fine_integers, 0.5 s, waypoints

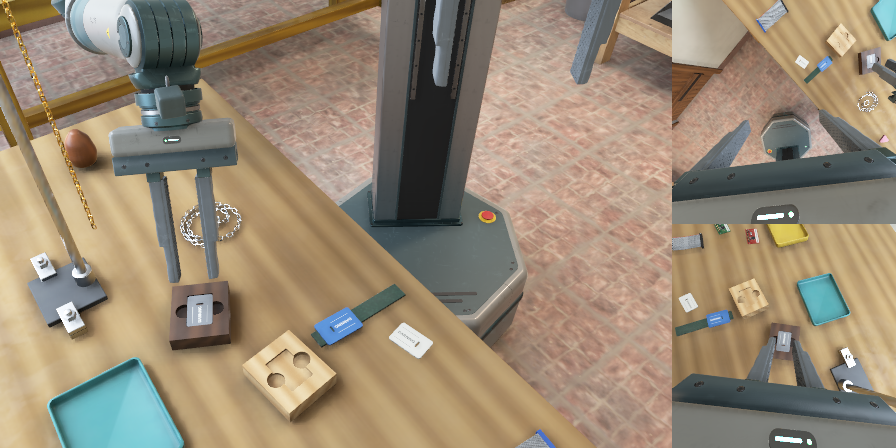R 665 -403 72, 49 6 -87, 12 -99 0, 32. L 600 -63 289, 0 0 -100, 0 -100 0, 128. Camera 1134 -248 616, -70 2 -71, 2 100 0
66519,-40288,7234,-29977,-1807,-8009,3221,59976,-6337,28950,-31391,-16,29,12800

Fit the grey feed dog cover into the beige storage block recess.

68767,-40106,4616,-29998,-1793,-8010,3221,59939,-6343,28966,-31405,-17,19,12800
